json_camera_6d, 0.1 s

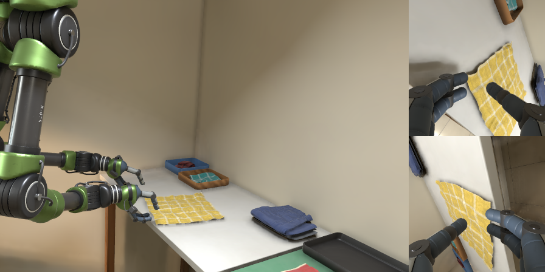R -185 263 1278, 59 55 59, -67 75 -3, 26, tips 0 -22 145, 12 20 146, -12 21 146. L -272 200 1500, 68 63 39, 74 -56 -37, 25, tips 0 22 145, 12 -21 147, -12 -21 147. Base. Camera 1376, 6 -98 -20
{"right": {"position": [-0.185, 0.263, 1.278], "rotation": [0.460, 0.375, -0.805, -0.665, 0.746, -0.033], "gripper": 0.026, "thumb": [0.000, -0.022, 0.145], "index": [0.012, 0.020, 0.146], "middle": [-0.012, 0.021, 0.146]}, "left": {"position": [-0.272, 0.200, 1.500], "rotation": [0.013, -0.537, 0.843, 0.737, -0.564, -0.371], "gripper": 0.025, "thumb": [0.000, 0.022, 0.145], "index": [0.012, -0.021, 0.147], "middle": [-0.012, -0.021, 0.147]}, "base": [0.000, 0.000, 0.000]}

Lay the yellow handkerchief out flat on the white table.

{"right": {"position": [-0.185, 0.263, 1.278], "rotation": [0.460, 0.375, -0.805, -0.665, 0.746, -0.033], "gripper": 0.025, "thumb": [0.000, -0.022, 0.145], "index": [0.012, 0.021, 0.146], "middle": [-0.012, 0.021, 0.146]}, "left": {"position": [-0.268, 0.192, 1.498], "rotation": [0.122, -0.734, 0.669, 0.731, -0.389, -0.560], "gripper": 0.025, "thumb": [0.000, 0.021, 0.146], "index": [0.012, -0.020, 0.147], "middle": [-0.012, -0.020, 0.147]}, "base": [0.000, 0.000, 0.000]}
